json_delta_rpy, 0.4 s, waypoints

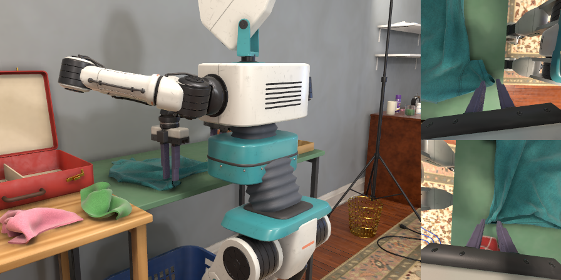R 353 -145 54, 7 0 -100, 100 0 7, 33. L 271 149 52, 0 0 -100, -99 -17 0, 30. Base. Camera -683 855 421, 72 -67 -20, -68 -73 0

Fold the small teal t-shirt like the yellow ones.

{"right": {"position": {"x": 0.3, "y": 1.7, "z": -36.9}, "rotation": {"roll": -0.3, "pitch": 0.2, "yaw": 0.0}}, "left": {"position": {"x": -2.7, "y": -1.6, "z": -34.3}}, "base": {"forward": 0.1, "left": 0.0, "turn_left": 0.0}}
